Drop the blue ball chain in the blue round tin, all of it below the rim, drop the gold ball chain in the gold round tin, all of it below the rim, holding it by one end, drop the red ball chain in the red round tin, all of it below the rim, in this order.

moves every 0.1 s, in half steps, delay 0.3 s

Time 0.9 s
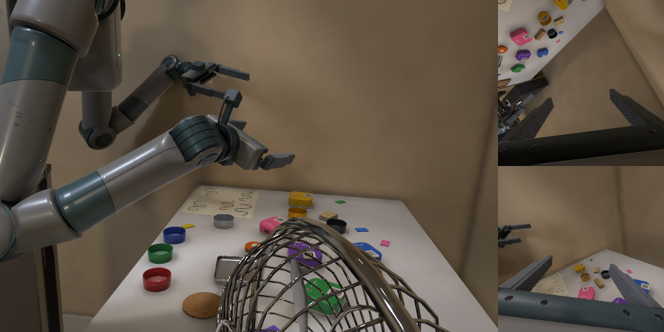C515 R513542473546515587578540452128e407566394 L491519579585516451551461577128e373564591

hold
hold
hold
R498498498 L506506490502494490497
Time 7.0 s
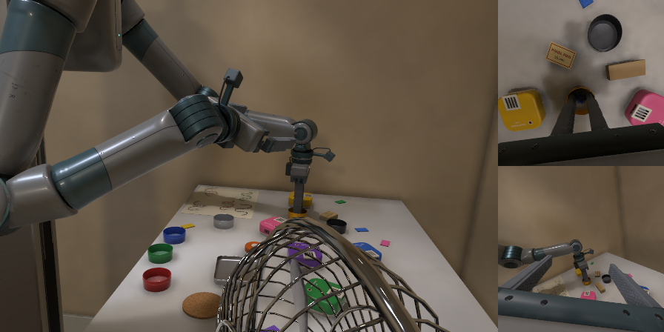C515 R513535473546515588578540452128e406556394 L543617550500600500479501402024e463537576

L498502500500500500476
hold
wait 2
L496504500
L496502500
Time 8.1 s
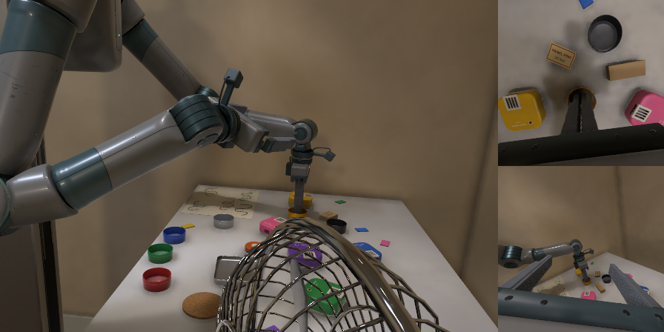C515 R513535473546515588578540452128e406556394 L544617550501600501480501402004e463537576

L498408500498500488500
L498394500493500474500
L496388500491500462500
L496386502488500454500
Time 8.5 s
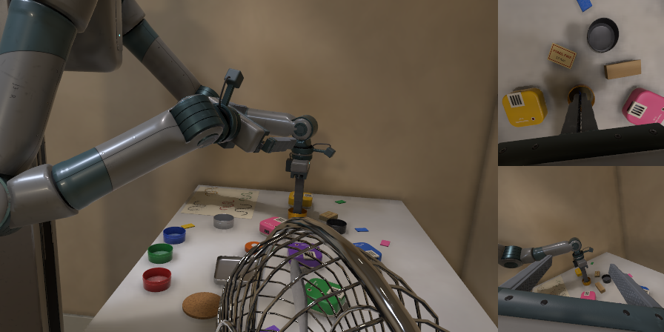C515 R513535473546515588578540452128e406556394 L543613550501600501480501402004e463537578

L496390502490500454500
L498402502490500456500
L496420500493502464500
L498440500493502474500
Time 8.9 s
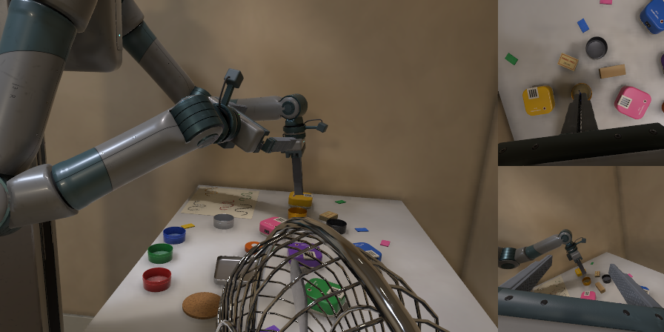C515 R513535473546515588578540452128e406556394 L543596549517598497480501402004e455539587

L498462498495500484500
hold
hold
L498496500500500498500
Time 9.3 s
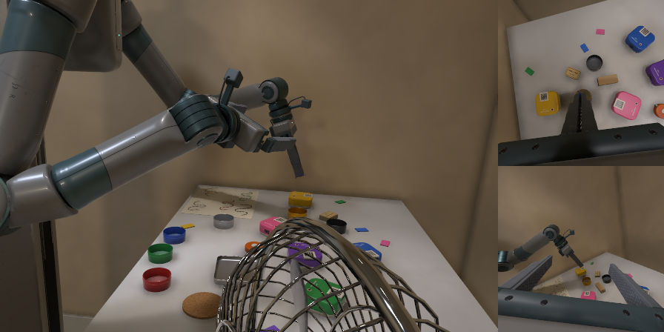C515 R513535473546515588578540452128e406556394 L543583550537593493479501402004e446541594

R498498500
hold
hold
hold
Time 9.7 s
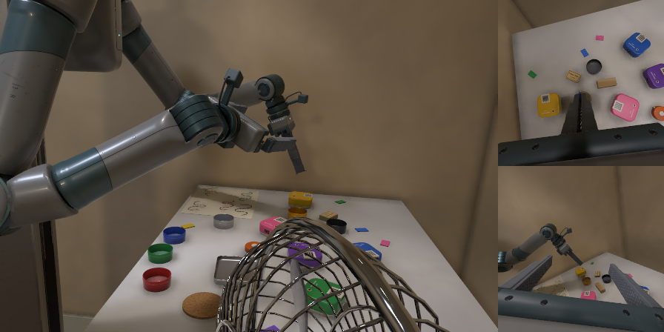C515 R513535473546515588578540452128e406556394 L543580549540591492480500402004e445541595

hold
B497498500
B489493500
B477486500
B466479500
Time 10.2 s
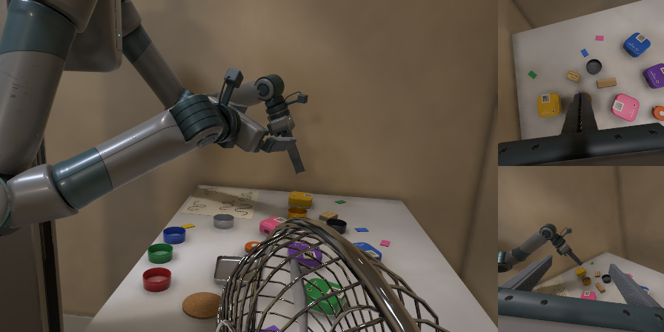C515 R513535473546515588578540452128e406556394 L543580550540591492479500402004e445541595

B457473500
B450468500
B445465500
B443465500
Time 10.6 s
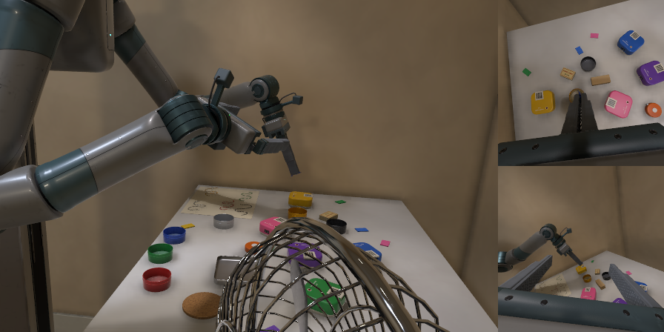C515 R507535467546516587578540452128e399556387 L537581543540591491479500402004e438542588

B445466500
B449468500
B455471500
B462476500
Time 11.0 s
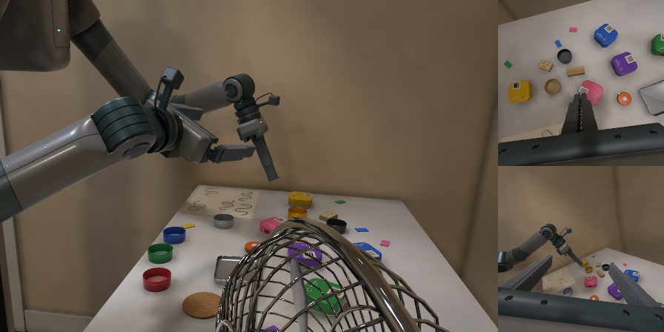C515 R489535447546515588578540452128e382556368 L519580523540591492479500402004e421542569

B473483500
B484490500
hold
hold
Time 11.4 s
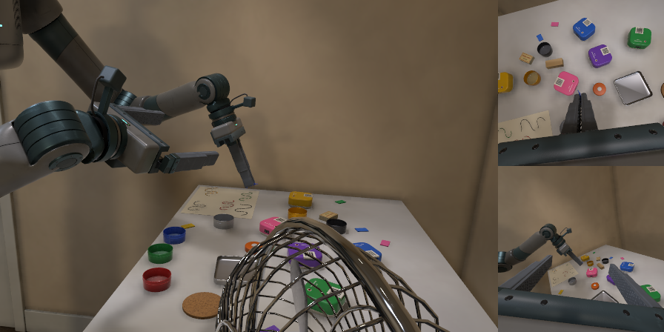C515 R474535430546515588578540452128e367556351 L504580506540591492480501402004e406541552

hold
hold
hold
hold
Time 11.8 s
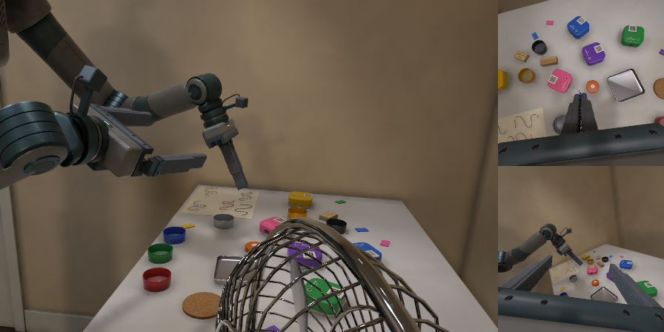C515 R471535427546515588578540452128e364556347 L501580503540591492480500402004e403541549

hold
hold
hold
hold
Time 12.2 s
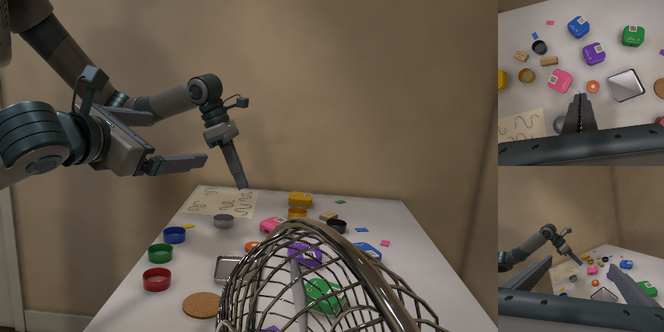C515 R471535427546515588578540452128e364556347 L501580503540591492479500402004e403541549

hold
hold
hold
hold
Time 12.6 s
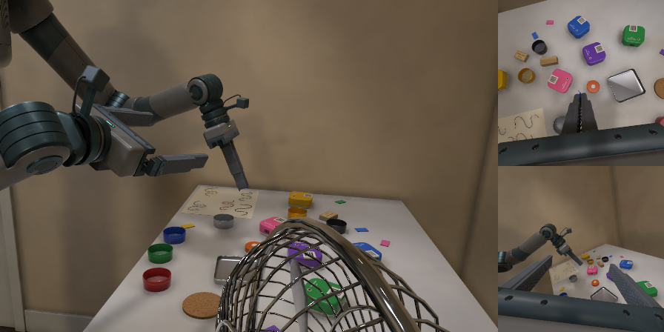C515 R471535427546515588578540452128e364556347 L501580503540591492479500402004e403541549

hold
L496498500
L490498500
L478498499
L464498497500500498500
L444498496
L424496495
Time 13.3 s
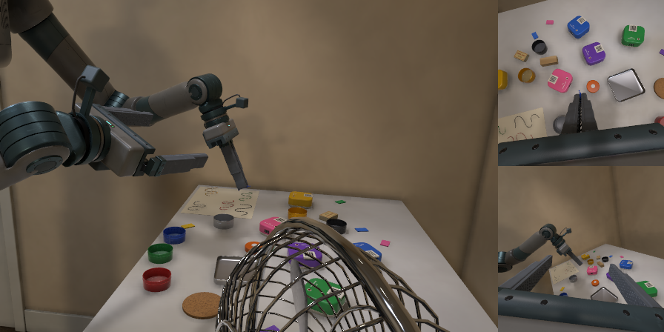C515 R471535427546515588578540452128e364556347 L500580503540591492480500402004e402542549

L400498494498500496500
L382496492
L370498493498498496500
L368498491500498496500
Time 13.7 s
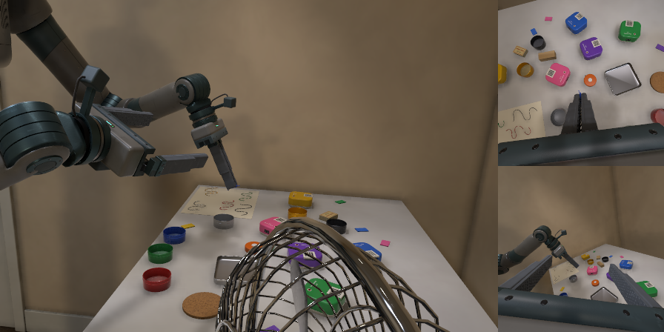C515 R471535427546515588578540452128e364556347 L492580502541591492480500402004e397543551

L378498491
L390498492500500498500
L412498495500500498500
L432498497
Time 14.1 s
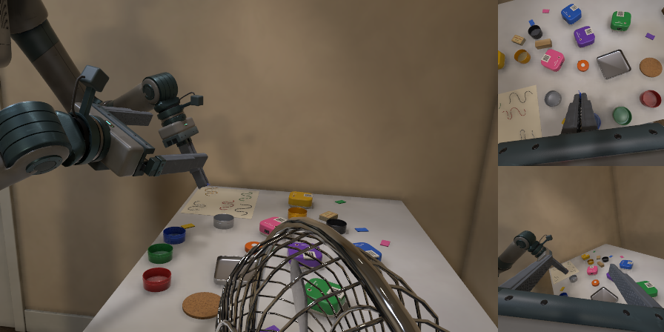C515 R471535427546515588578540452128e364556347 L473580501544590492480500402004e382547555

L456498498
L472498497
hold
hold
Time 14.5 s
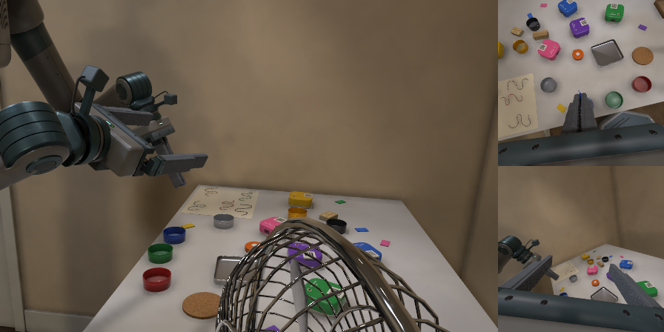C515 R471535427546515588578540452128e364556347 L459580500545589492481501402004e370548558

hold
hold
hold
hold
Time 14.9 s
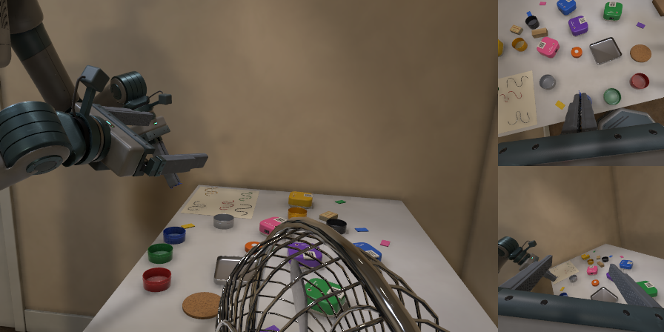C515 R471535427546515588578540452128e364556347 L457580500545589492481500402003e367549559

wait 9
L498500500
L498508500
L496522500
L496542500
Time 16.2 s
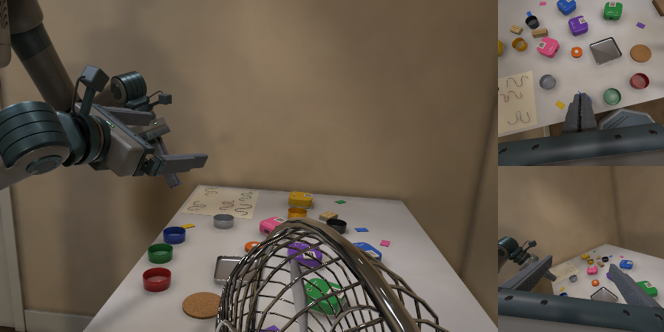C515 R471535427546515588578540452128e364556347 L457580500545589492481500402003e367549559

L496560500
L496576500
L496584500500500498500
L498590500
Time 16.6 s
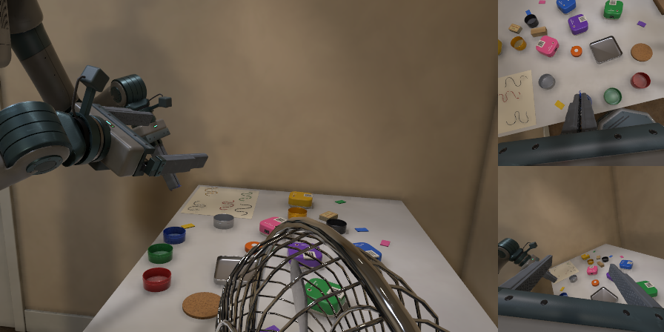C515 R471535427546515588578540452128e364556347 L457583500545589492481500402003e366549558

L498592500
L498592500
L498588498
L498572498
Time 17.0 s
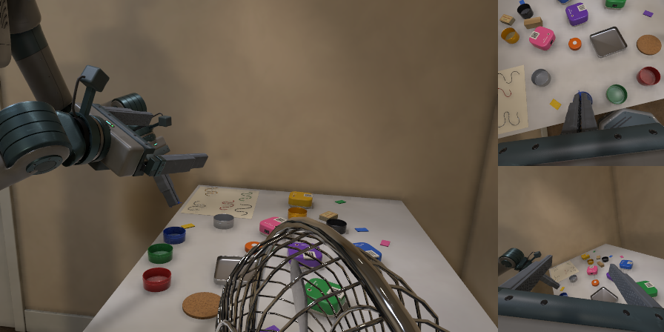C515 R471535427546515588578540452128e364556347 L457595500545589492481500402003e360550557

L498554498500500500510
L498532500
hold
hold
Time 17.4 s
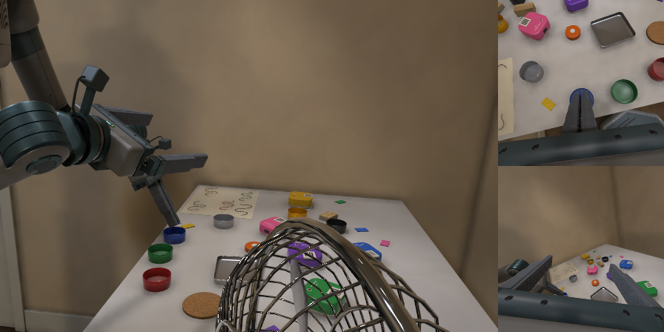C515 R471535427546515588578540452128e364556347 L457609500545589492481500402003e357552554

hold
hold
L496488500
L494472500
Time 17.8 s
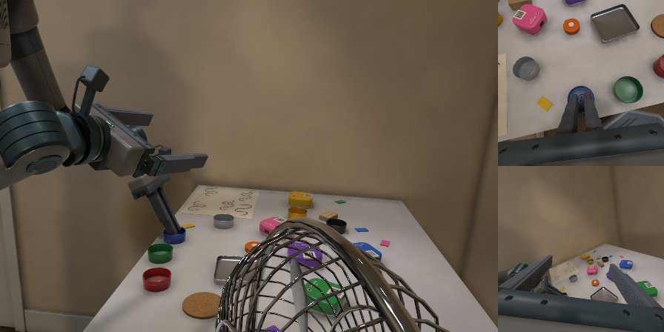C515 R471535427546515588578540452128e364556347 L457613500545589492481501402013e356553553

L492446506e507488522
L493424516
L506420548500496500500
L519432583500494500500
L534456613500492498500
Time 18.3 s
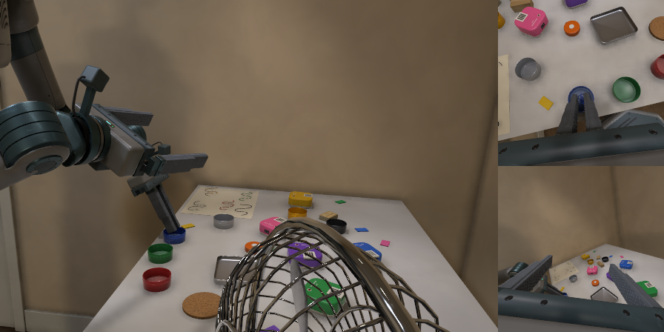C515 R471535427546515588578540452128e364556347 L456610500545589492481500402013e356552554

L545476630500490498500
L547490638500490498500
L547496642500490498500
L541498645500490498500
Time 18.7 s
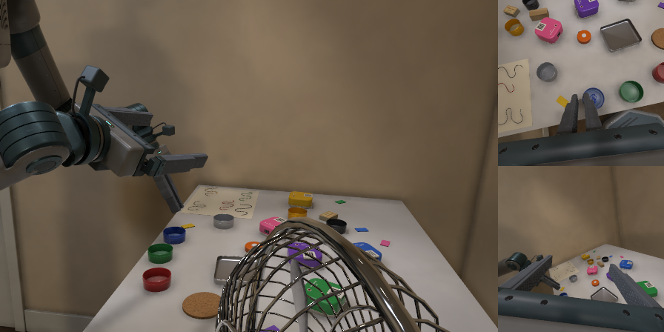C515 R471535427546515588578540452128e364556347 L458599510545589493483501401013e357547562

L536498647500488498500
L526498649500488498500
L516498652500488498500
L504500652500488498500
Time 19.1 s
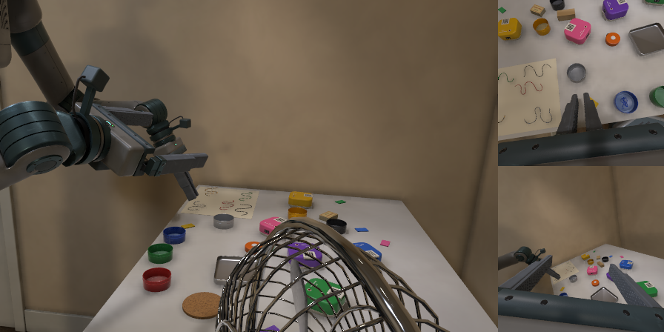C515 R471535427546515588578540452128e364556347 L466599532546588495488500401013e358539572

L494502652500488498503
L492502652500488498500
L492506648500490498500
L497508638500490498500
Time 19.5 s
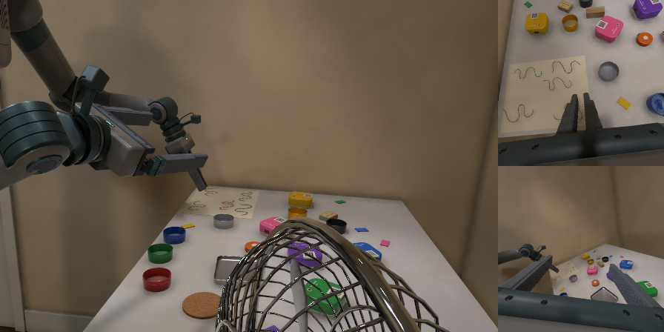C515 R471535427546515588578540452128e364556347 L469599555547588497494500400013e356532580

L501512622500492498500
L504510594502492498500
L504508566502494498500
L501502536
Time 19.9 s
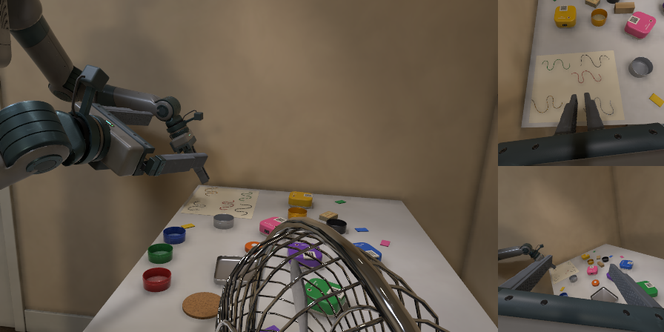C515 R471535427546515588578540452128e364556347 L468600578548588499500499400016e353524586

L501500518
hold
hold
hold
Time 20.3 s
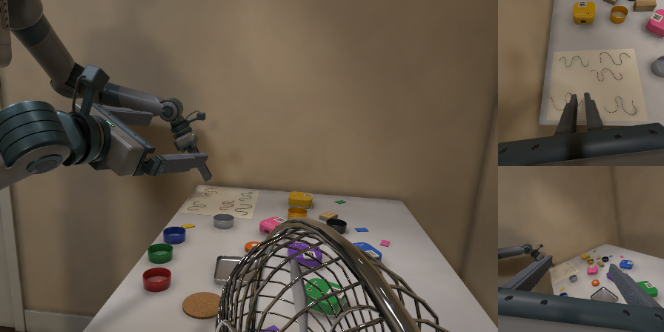C515 R471535427546515588578540452128e364556347 L469602591549587501503500400016e354522588

hold
hold
L498496496
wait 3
L500506496500498500500
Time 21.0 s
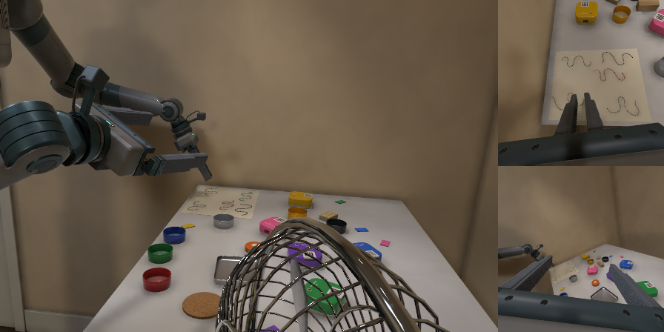C515 R471535427546515588578540452128e364556347 L469602592549587502504500400016e354522588

L502518496500496500500
L506540496500490500500
L508556498500486500500
L506566498500484500500
L504562500502486500500
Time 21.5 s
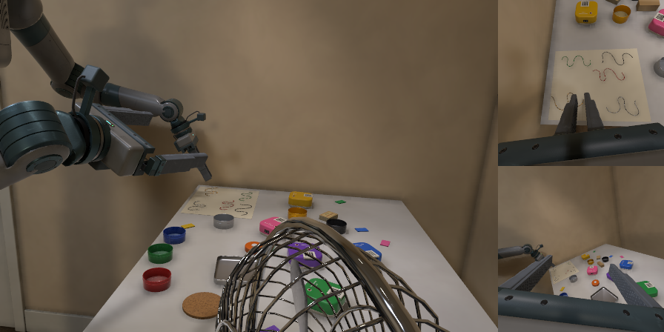C515 R471535427546515588578540452128e364556347 L469603592549587502505500400016e354523588

L502550498
L502536498
hold
L500508498
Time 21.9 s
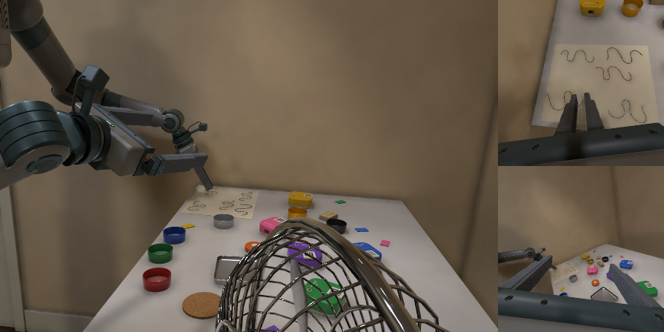C515 R471535427546515587578540452128e364556347 L470612592548587505512499401016e356529583

hold
hold
L500504498500500502484
hold
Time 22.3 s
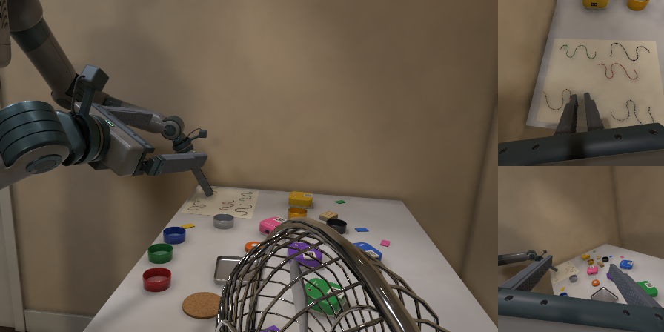C515 R471535427546515588578540452128e364556347 L470617592548587507514500401016e357531581

hold
L500504500500500500500
L500502500
L500500500
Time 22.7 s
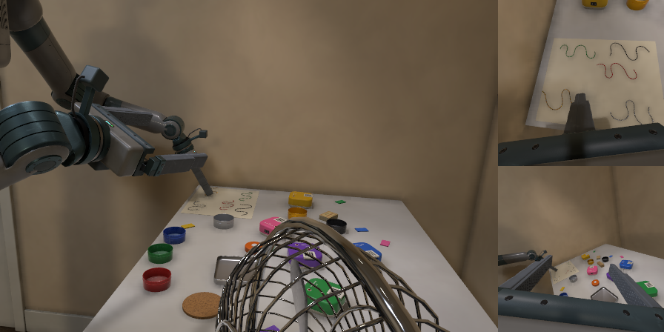C515 R471535427546515588578540452128e364556347 L470617591548588507514500401000e358531581

L500496500
L500488500
L500476500
L500452500
L498428498
L498404498500500498500
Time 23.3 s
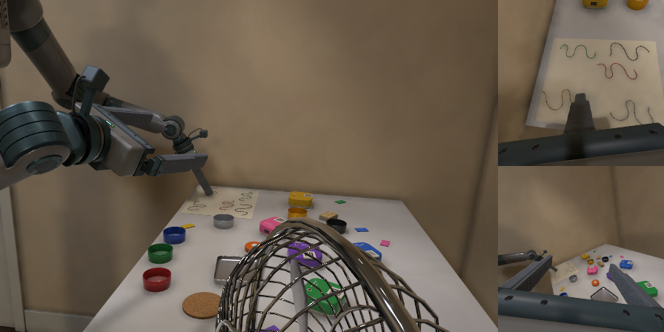C515 R471535427546515588578540452128e364556347 L470617592548588507514500401000e358531581

L498386498
L498378498
L500372498
L498378498
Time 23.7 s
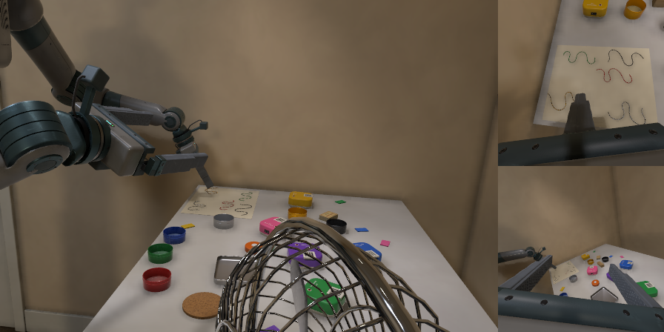C515 R471535427546515588578540452128e364556347 L470608592548587507514500401000e356528584

L498388496
L498400498e497452530
L500408498500500498500e499454528
L498410498e499456526
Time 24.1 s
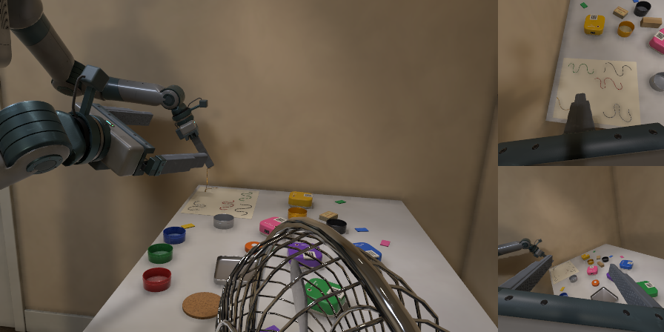C515 R471535427546515588578540452128e364556347 L470589592549587507514500401000e353520590

L498410496
L498406498
L498408496
L498422498
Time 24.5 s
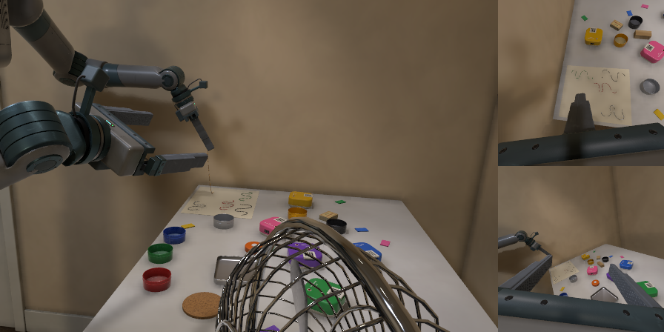C515 R471535427546515588578540452128e364556347 L470574592549587507514500401000e353512594

L498442498
L498466498
hold
hold
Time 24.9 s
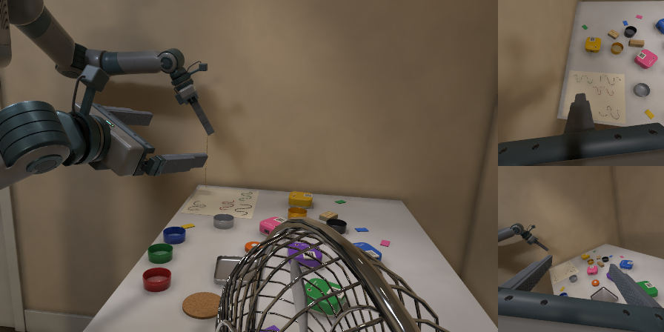C515 R471535427546515588578540452128e364556347 L470560592549587507514500401000e353506598

hold
hold
hold
hold
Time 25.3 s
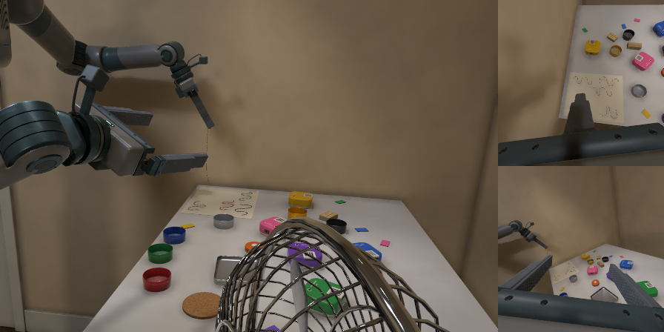C515 R471535427546515588578540452128e364556347 L470556592549587507514500401000e353505598

hold
L502498494
L508498492
L517498485500500498500
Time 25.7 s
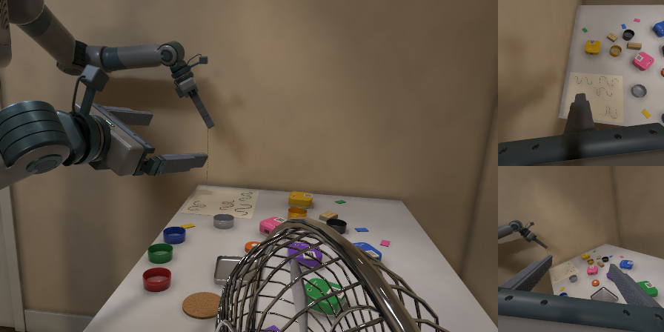C515 R471535427546515588578540452128e364556347 L470556592549587507514500401000e353505598

L529498481
L545498470
L563496462502500498500
L580496453502500496500
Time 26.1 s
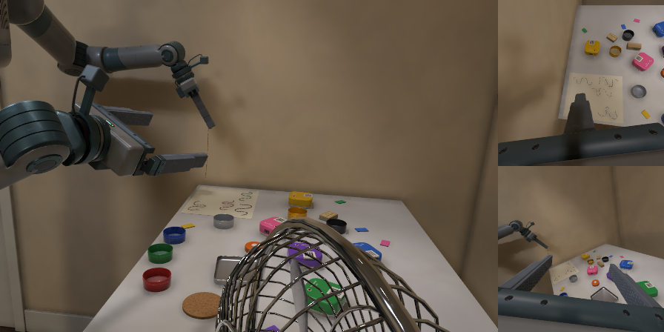C515 R471535427546515588578540452128e364556347 L471556591549587507514500401000e354505598

L594496444
L606496438502500496500
L613496432502500494500
L619496427
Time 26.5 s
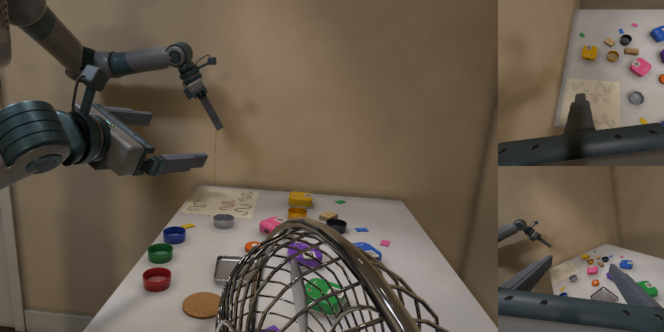C515 R471535427546515587578540452128e364556347 L480557586550586507514500401000e363511595

L621498427502500494500
L621496427502500494500
L621496427
L621496427502500494500
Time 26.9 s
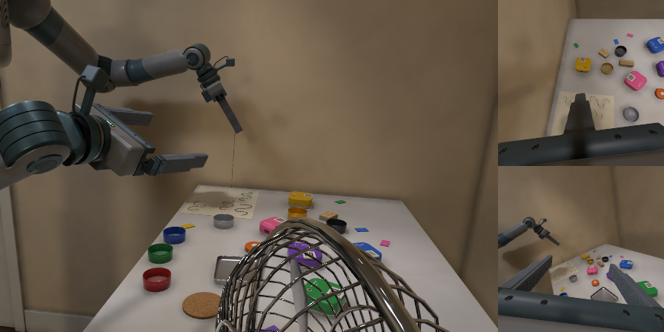C515 R471535427546515587578540452128e364556347 L497557577552585507514500401000e380517587

L621496429502500494500
L617498430502500494500
L610496434
L598496440502500494500
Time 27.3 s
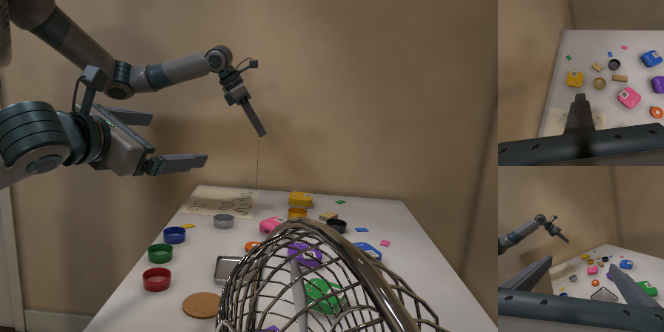C515 R471535427546515587578540452128e364556347 L516557566554584508514500401000e399520577

L584496449
L567498459
L553496470
L535498479
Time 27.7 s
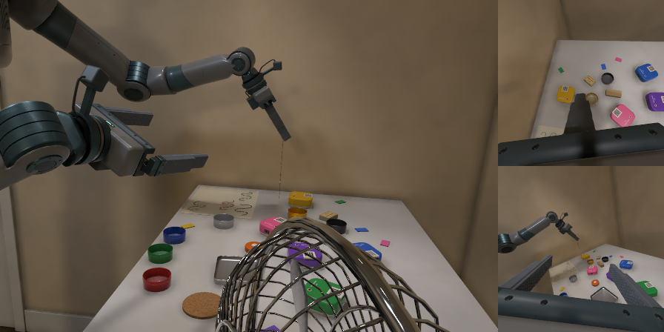C515 R471535427546515587578540452128e364556347 L534557556556583508514500401000e415519565

L523496485500500498500
hold
hold
hold
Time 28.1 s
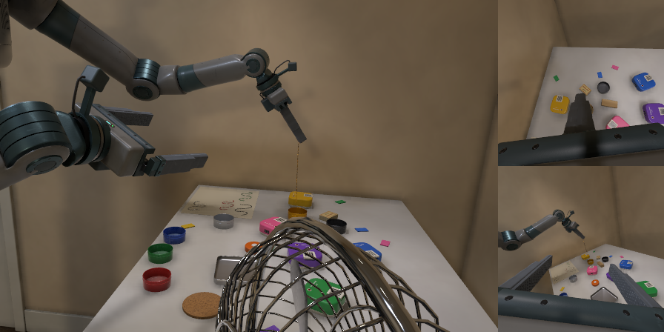C515 R471535427546515588578540452128e364556347 L544557550557582508514501401000e423517558

hold
L498498500
hold
hold
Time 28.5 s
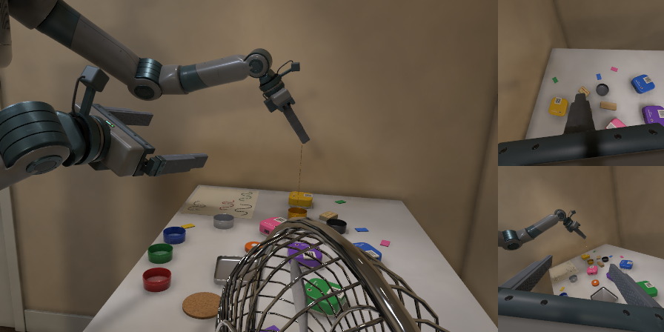C515 R471535427546515588578540452128e364556347 L546557549557582508514501401000e424517557

L496498502
hold
hold
hold
